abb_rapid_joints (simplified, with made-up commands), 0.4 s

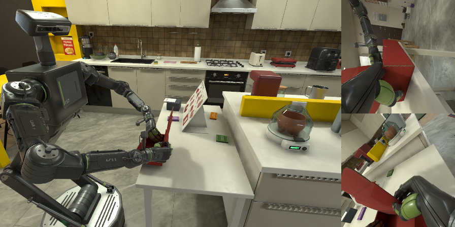R joints 63 44 -93 86 29 7 132, 564 -63 873, 2 97 -23, 98 -7 -19, 0, tips 15 35 122, 22 49 123, 5 51 123, -12 52 120, -28 52 109. L joints 42 49 -71 91 -57 21 57, 505 121 765, 66 -28 -69, 21 96 -20, 4, tips 10 -34 123, 19 -52 125, 3 -52 125, -13 -53 121, -27 -56 109. Torso joints 393. Base. Camera 630 -803 1394, -5 90 -43, 100 7 2
T_ROB_R: MoveAbsJ [63.3,44.5,-93.0,85.9,28.6,6.5,132.1], v10, fine, tool0;
T_ROB_R: g_MoveTo 0.0;
T_ROB_R: Set_thumb [15.3,35.4,121.6];
T_ROB_R: Set_index [21.9,49.4,123.4];
T_ROB_R: Set_middle [4.7,50.9,123.1];
T_ROB_R: Set_ring [-11.9,52.0,120.1];
T_ROB_R: Set_little [-28.0,51.7,109.3];
T_ROB_L: MoveAbsJ [41.5,49.1,-70.9,91.1,-56.5,21.3,56.6], v10, fine, tool0;
T_ROB_L: g_MoveTo 3.6;
T_ROB_L: Set_thumb [10.5,-33.5,123.1];
T_ROB_L: Set_index [19.2,-51.9,124.6];
T_ROB_L: Set_middle [3.0,-52.3,124.5];
T_ROB_L: Set_ring [-13.0,-52.9,121.4];
T_ROB_L: Set_little [-27.3,-55.7,109.0];
Set_torso [393.0];
Set_base [0.0,0.0,0.0];

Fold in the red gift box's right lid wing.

T_ROB_R: MoveAbsJ [63.6,44.4,-93.3,85.8,28.7,6.7,132.3], v10, fine, tool0;
T_ROB_R: Set_thumb [16.9,57.6,113.1];
T_ROB_R: Set_index [19.1,34.4,117.9];
T_ROB_R: Set_middle [5.3,40.9,119.9];
T_ROB_R: Set_ring [-11.4,48.0,118.3];
T_ROB_R: Set_little [-27.9,49.2,109.3];
T_ROB_L: MoveAbsJ [38.3,47.6,-69.5,89.8,-56.5,20.0,52.4], v40, fine, tool0;
T_ROB_L: g_MoveTo 0.0;
T_ROB_L: Set_thumb [18.5,-65.6,108.4];
T_ROB_L: Set_index [19.4,-35.8,117.0];
T_ROB_L: Set_middle [4.3,-43.9,120.3];
T_ROB_L: Set_ring [-12.1,-48.2,119.5];
T_ROB_L: Set_little [-27.2,-55.1,108.8];
Set_base [0.0,0.1,0.0];
